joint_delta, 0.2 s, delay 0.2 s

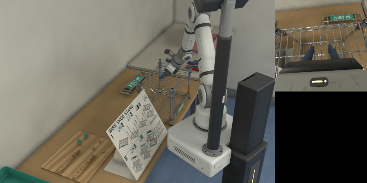R joints 32 34 118 82 31 50, 581 -188 230, 56 25 -79, 41 -91 0, 51. Torso joints 592. Base. Camera -720 1080 1196, 67 -54 -51, -65 -76 -3

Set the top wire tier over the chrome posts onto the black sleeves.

R500501501501500499515 B500500500
